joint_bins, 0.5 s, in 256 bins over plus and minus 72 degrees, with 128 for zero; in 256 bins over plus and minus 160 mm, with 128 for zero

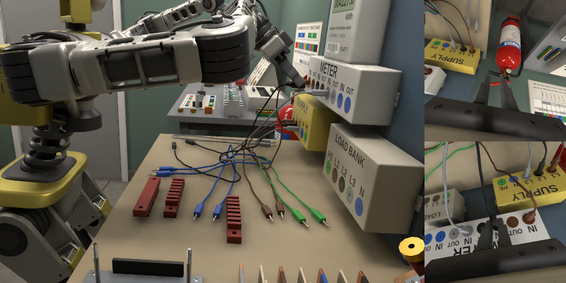R joints 98 10 -77 90 53 -97 77, 549 6 232, 70 -5 -71, 7 100 0, 12. L joints 137 72 -111 112 89 -74 35, 483 326 266, 64 -5 -77, 8 100 0, 21. Torso joints 355. Base. Camera 306 -764 334, 5 95 -32, 100 -4 4

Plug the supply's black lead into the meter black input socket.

128 126 128 118 127 133 122 1 128 128 128 128 128 128 128 48 128 128 128 128
